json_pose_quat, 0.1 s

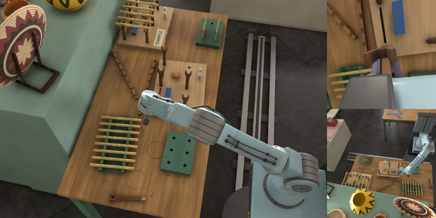R 648 -281 102, 4 -57 -82, -100 -8 0, 15. Base. Camera 453 476 1294, 10 -52 -85, -98 -19 0
{"arm": {"position": [0.648, -0.281, 0.102], "rotation": [0.205, 0.701, -0.647, 0.220], "gripper": 0.015}, "base": [0.000, 0.000, 0.000]}

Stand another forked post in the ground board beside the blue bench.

{"arm": {"position": [0.648, -0.281, 0.101], "rotation": [0.204, 0.701, -0.647, 0.219], "gripper": 0.026}}
